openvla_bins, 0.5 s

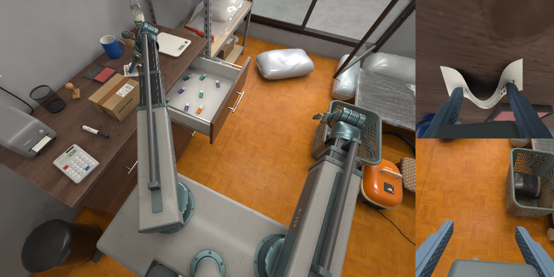R 510 -76 765, 34 -9 94, 88 37 -29, 80. L -404 -383 949, -60 34 72, -10 87 -49, 55. Camera 861, 0 -50 -87

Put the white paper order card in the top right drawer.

128 128 128 128 128 128 255 129 127 126 130 124 130 150
